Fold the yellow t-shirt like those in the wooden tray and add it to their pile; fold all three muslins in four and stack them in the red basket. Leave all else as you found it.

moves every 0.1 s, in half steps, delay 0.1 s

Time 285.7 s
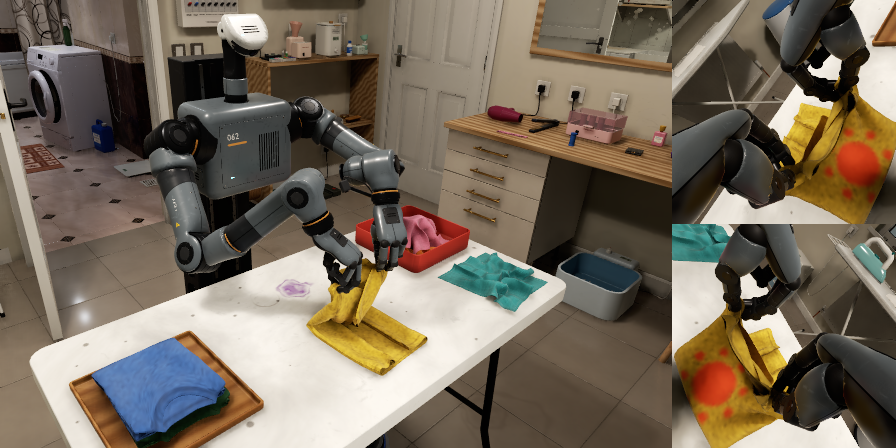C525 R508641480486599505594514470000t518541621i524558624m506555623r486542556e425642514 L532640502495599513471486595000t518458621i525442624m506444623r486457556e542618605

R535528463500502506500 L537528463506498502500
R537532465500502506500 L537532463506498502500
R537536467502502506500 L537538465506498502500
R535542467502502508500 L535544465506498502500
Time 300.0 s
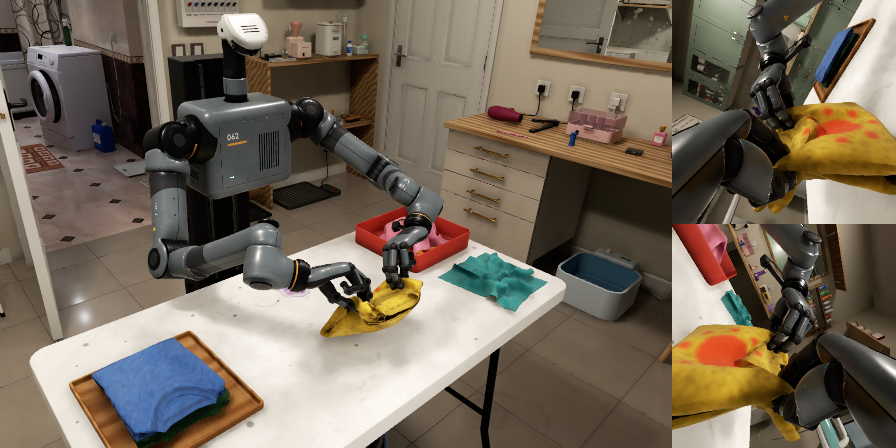C525 R517644470565574482568453556001t517541622i525559625m506558624r486542556e407648516 L541644492506580440568541561003t517460622i525440624m506442624r486457556e543626620

R482470520494500494500 L482468520492502494500
R482470520492500494500 L480470520494502494500
R480470522492498494500 L480472520494500494500
R480470522494498494500 L480472522494500494500
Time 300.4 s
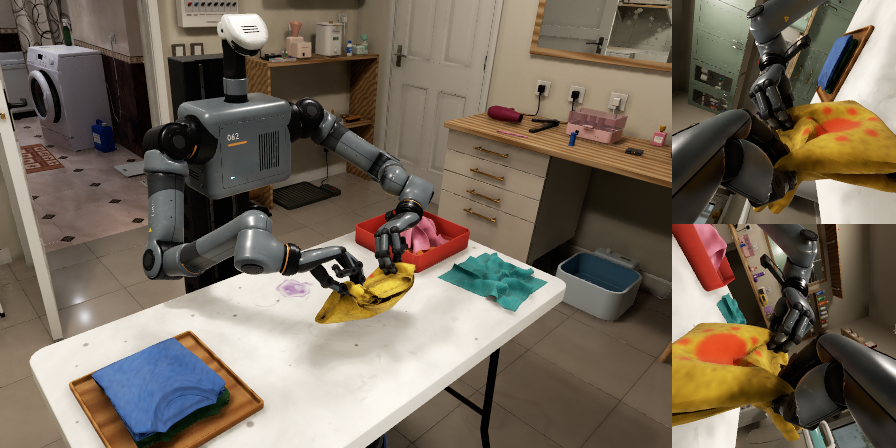C525 R513638474568569478566453559001t517541622i525559625m506558624r486542556e403650518 L537638496509576436570541558003t517460622i525440624m506442624r486457556e544625626

R480474522496500494500 L480472522494500496500
R480474520496500496500 L480472522496500496500
R480474522496500496500 L482476522496500496500
R482476522 L480476522
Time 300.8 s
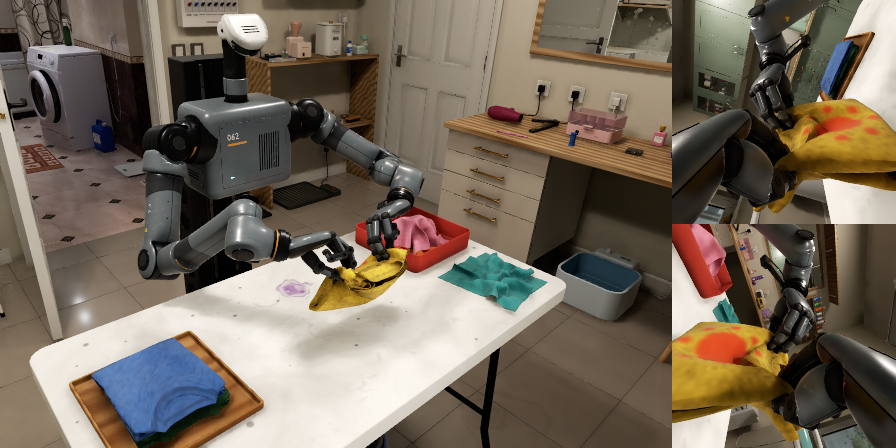C525 R509632478571566476564453561001t517541622i525559625m506558624r486542556e399652520 L533631501512573433572540557003t517460622i525440624m506442624r486457556e545625631

R480478522498500496500e490508514 L480476522496500498500
R480476522496500496500e490506514 L480476522496500496500
R480478524e488506512 L480478522
R478478524496498498500 L478478524498502498500
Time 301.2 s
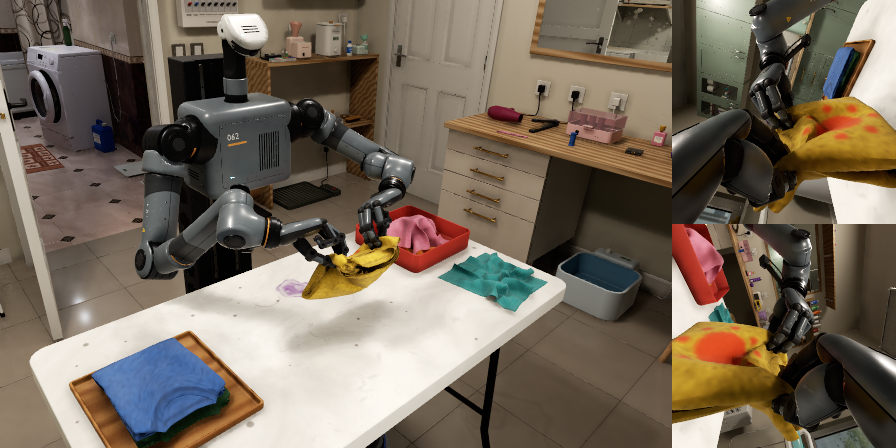C525 R504626483573564474563453562001t517541622i525559625m506558624r486542556e396653523 L529626505514571431573540556003t517460622i525440624m506442624r486457556e545624636

R478480522496498496500 L478482524496502496500
R480482522 L480482522496500496500
R488488514498500498500 L486488514
hold
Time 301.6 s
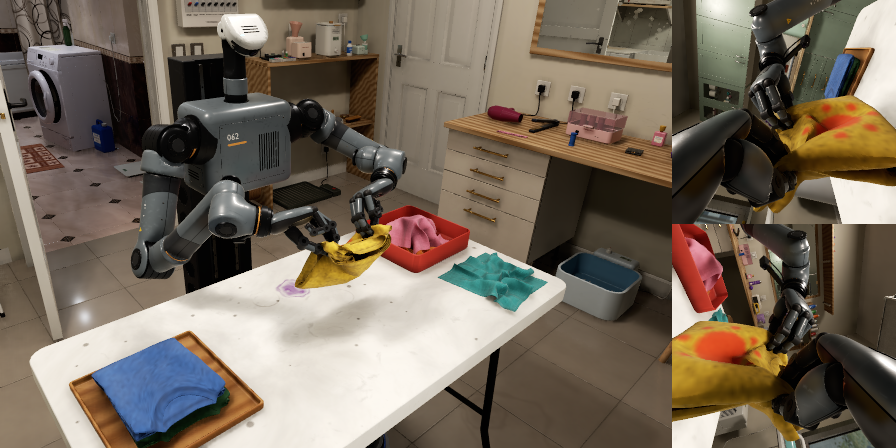C525 R500622488574562473562453563001t517541622i525559625m506558624r486542556e393654525 L524622510515569429574539555003t517460622i525440624m506442624r486457556e545624640

R500500500
hold
hold
hold
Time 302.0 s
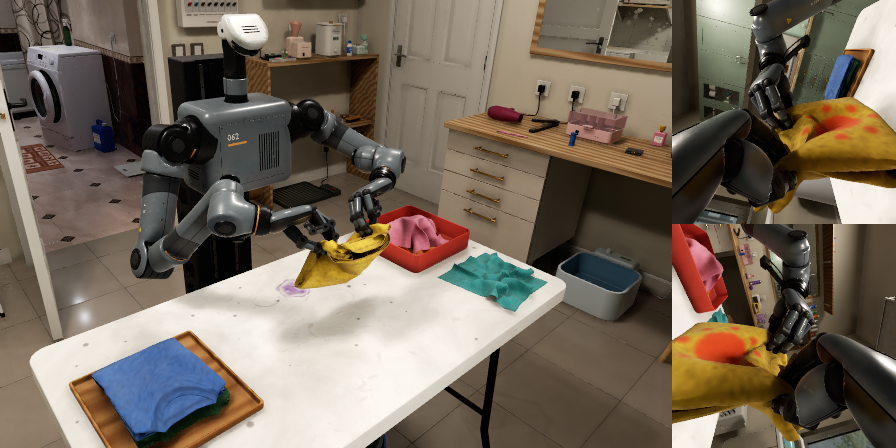C525 R500622488574561473562453563001t517541622i525559625m506558624r486542556e393654525 L524622510515569430574539555003t517460622i525440624m506442624r486457556e545624640

hold
hold
hold
hold
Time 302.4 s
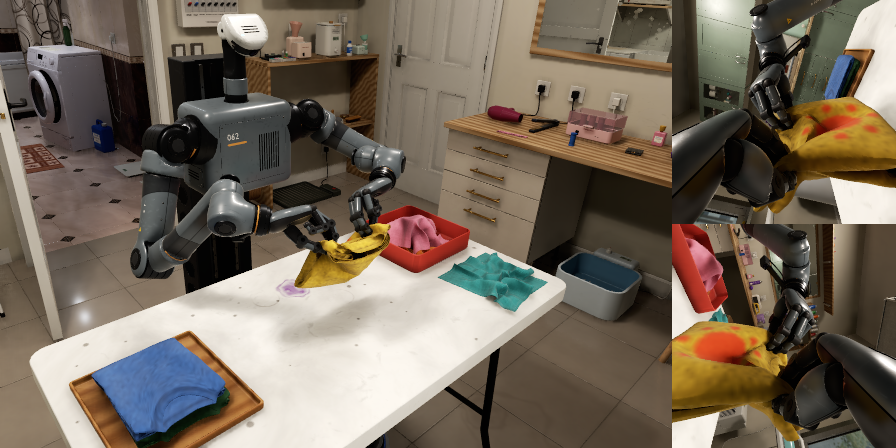C525 R500622488574561473562453563001t517541622i525559625m506558624r486542556e393654525 L524622510515569430574539555003t517460622i525440624m506442624r486457556e545624640

hold
hold
hold
hold
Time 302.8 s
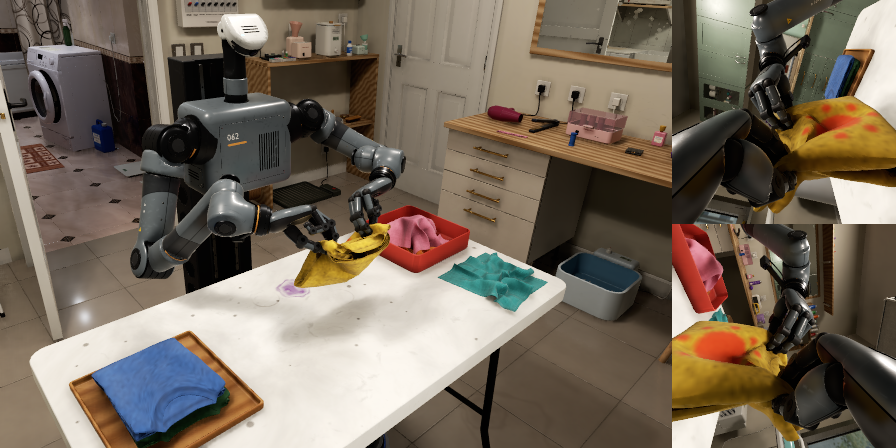C525 R500622488574561473562453563001t517541622i525559625m506558624r486542556e393654525 L524622510515569430574539555003t517460622i525440624m506442624r486457556e545624640

hold
B500500494
B500500480
R498500498 B500500461
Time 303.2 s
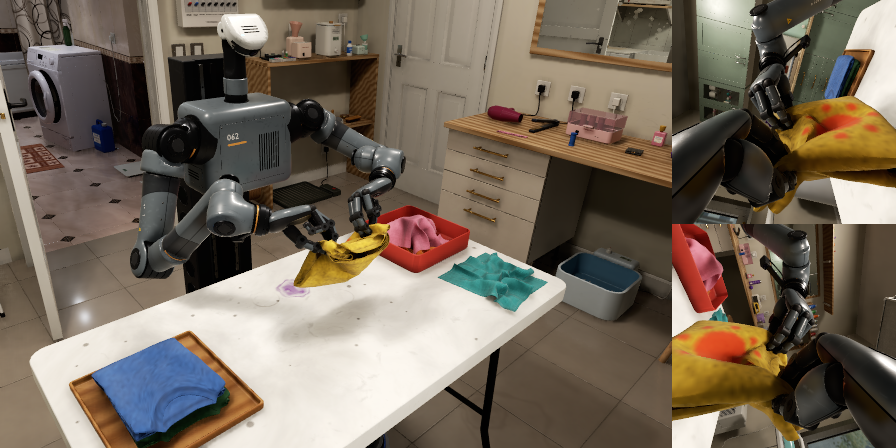C525 R499622487574561472562453563001t517541622i525559625m506558624r486542556e392654525 L523622510515569429574540554003t517460622i525440624m506442624r486457556e545624640

L496498496 B500500446
B500500438
B500500439
B500500448
